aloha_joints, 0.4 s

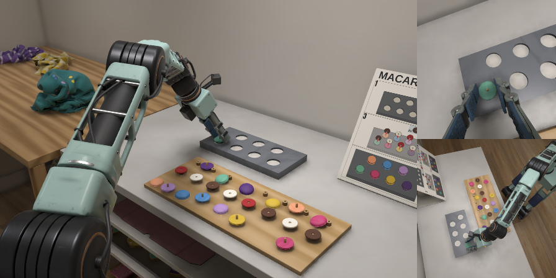R joints -16 62 9 51 -40 46 -119, 805 170 848, 51 -19 -84, -35 -94 0, 35. Torso joints 274. Camera -259 -383 1421, 78 43 -44, 47 -88 -3
[-0.272, 1.087, 0.156, 0.891, -0.694, 0.806, -2.075, 0.25, 0.274]

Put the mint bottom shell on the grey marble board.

[-0.272, 1.088, 0.156, 0.894, -0.696, 0.801, -2.076, 0.36, 0.274]
